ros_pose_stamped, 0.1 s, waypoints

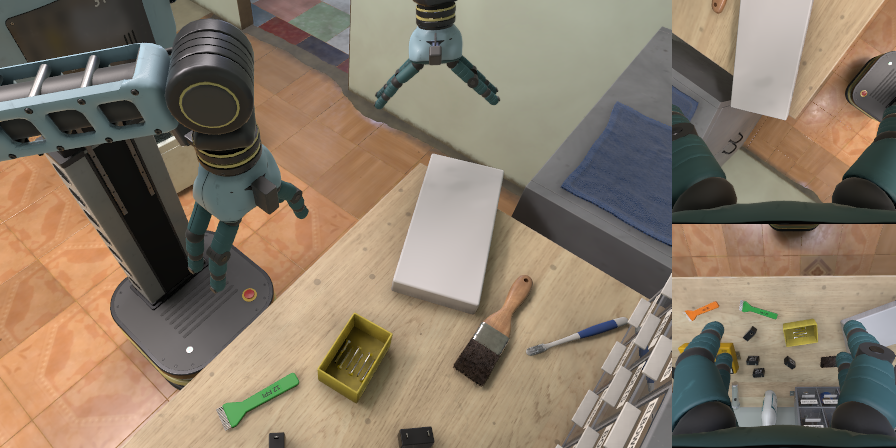R 549 -79 300, 0 0 -100, 0 100 0, 112, tips 19 -66 131, 19 66 131, -19 66 131, -19 -66 131. L 527 354 202, 28 -14 -95, -82 -55 -16, 112, tips 19 93 114, 19 -95 113, -19 -95 113, -19 95 113. Camera 836 -258 771, -38 44 -81, 75 66 0
right_pose: {position: {x: 0.5489, y: -0.0787, z: 0.2997}, orientation: {x: 0.000, y: -1.000, z: 0.001, w: 0.001}}
right_gripper: {position: 0.1117}
right_thumb: {thumb_x: 0.0186, thumb_y: -0.0658, thumb_z: 0.1312}
right_index: {index_x: 0.0186, index_y: 0.0657, index_z: 0.1312}
right_middle: {middle_x: -0.0186, middle_y: 0.0657, middle_z: 0.1312}
right_ring: {ring_x: -0.0186, ring_y: -0.0657, ring_z: 0.1312}
left_pose: {position: {x: 0.5269, y: 0.3535, z: 0.2015}, orientation: {x: -0.866, y: 0.475, z: -0.157, w: 0.004}}
left_gripper: {position: 0.1117}
left_thumb: {thumb_x: 0.0186, thumb_y: 0.0932, thumb_z: 0.1138}
left_index: {index_x: 0.0186, index_y: -0.0946, index_z: 0.1129}
left_middle: {middle_x: -0.0186, middle_y: -0.0946, middle_z: 0.1129}
left_ring: {ring_x: -0.0186, ring_y: 0.0946, ring_z: 0.1129}

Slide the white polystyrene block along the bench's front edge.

right_pose: {position: {x: 0.5485, y: -0.0920, z: 0.2994}, orientation: {x: 0.000, y: -1.000, z: 0.000, w: 0.001}}
left_pose: {position: {x: 0.5401, y: 0.3519, z: 0.1966}, orientation: {x: -0.869, y: 0.469, z: -0.160, w: 0.002}}
left_thumb: {thumb_x: 0.0186, thumb_y: 0.0946, thumb_z: 0.1122}
left_index: {index_x: 0.0186, index_y: -0.0946, index_z: 0.1130}
left_middle: {middle_x: -0.0186, middle_y: -0.0946, middle_z: 0.1130}
left_ring: {ring_x: -0.0186, ring_y: 0.0946, ring_z: 0.1130}
